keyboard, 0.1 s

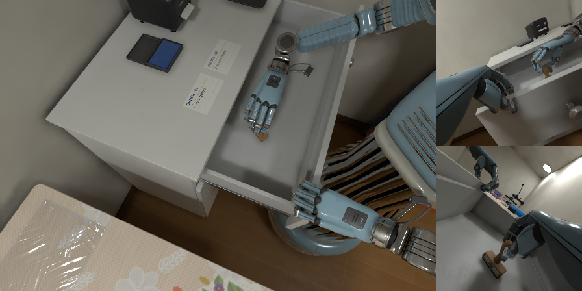R 140 691 375, -13 94 -32, -36 -35 -87, 27, tips 17 69 128, 25 112 128, 7 113 128, -11 106 123, -28 109 106. L 238 633 141, -4 94 34, 91 18 -39, 12, tips 16 -74 126, 25 -102 128, 6 -102 128, -11 -102 123, -28 -103 106. Camera 1446, 0 92 40, 100 0 0

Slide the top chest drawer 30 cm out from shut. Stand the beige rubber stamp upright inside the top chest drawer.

R> z26 thumb 1 -5 -4 index 0 4 -1 middle 0 4 -1 ring 0 3 0 little 0 1 0 L> x12
